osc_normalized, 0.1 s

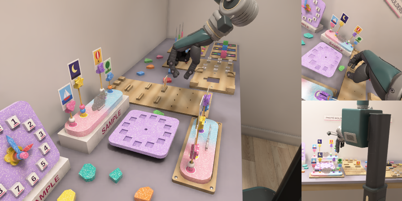R 447 -144 1009, 8 -3 -100, 81 -58 8, 16, tips 15 31 124, 24 62 125, 7 62 125, -10 40 66, -22 40 59. Base. Camera 669 381 1255, -20 -83 -52, -97 23 1

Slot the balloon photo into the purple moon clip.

[-0.013, -0.131, -0.046, 0.000, 0.000, 0.000, 0.68, 0.000, 0.000, 0.000, 0.000, 0.000, 0.000, 0.000, 0.000, 0.000, 0.000, 0.000, 0.000, 0.000, 0.000, 0.000, 0.000, 0.000, 0.000]
